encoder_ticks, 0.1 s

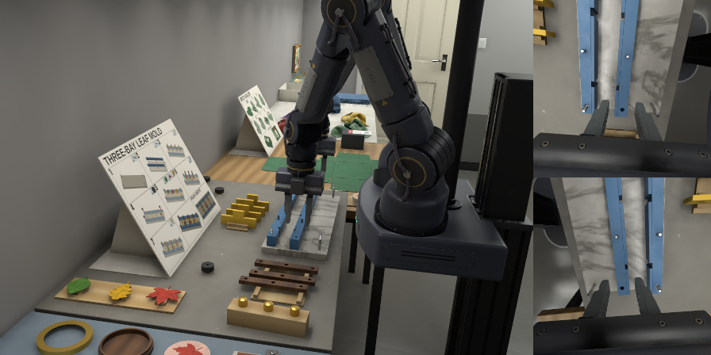R joints -2 20 -7 134 -37 29 -60, 311 -230 92, 0 1 -100, 100 -2 0, 36. L joints -25 33 -5 130 -35 29 -38, 318 106 87, 0 0 -100, -100 3 0, 37. Torso joints 588. Base. Camera 191 1263 570, 17 -94 -31, -98 -19 3
2023,2281,1964,3576,1625,2376,1366,36,1763,2418,1992,3530,1646,2379,1614,37,588,0,0,2048

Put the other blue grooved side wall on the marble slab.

2027,2288,1956,3575,1615,2367,1367,36,1765,2418,1992,3530,1647,2380,1614,37,588,0,0,2048
